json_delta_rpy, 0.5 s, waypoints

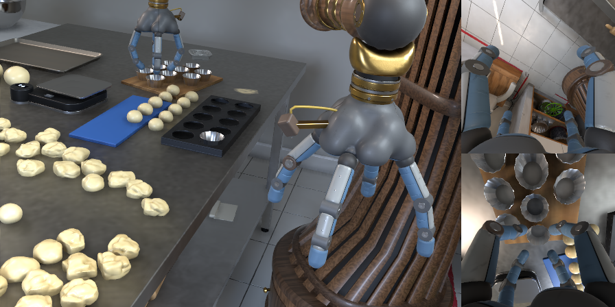R 659 -367 79, 0 0 -100, 10 100 0, 68, tips 0 -44 179, 43 0 179, 0 44 179, -44 0 179. L 533 677 166, 0 0 -100, 71 -71 0, 195, tips 0 110 179, 110 0 179, 0 -110 179, -110 0 179. Base. Camera 887 1231 543, -27 -86 -42, -96 26 9

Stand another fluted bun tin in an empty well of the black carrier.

{"right": {"position": {"x": 0.9, "y": 0.6, "z": -33.8}, "index": {"index_x": 0.1, "index_y": 0.0, "index_z": -0.1}, "middle": {"middle_x": 0.0, "middle_y": -0.8, "middle_z": 0.0}, "ring": {"ring_x": 0.5, "ring_y": 0.0, "ring_z": 0.0}}, "left": {"position": {"x": 0.1, "y": -0.2, "z": 0.1}}, "base": {"forward": 0.1, "left": 0.0, "turn_left": 0.0}}
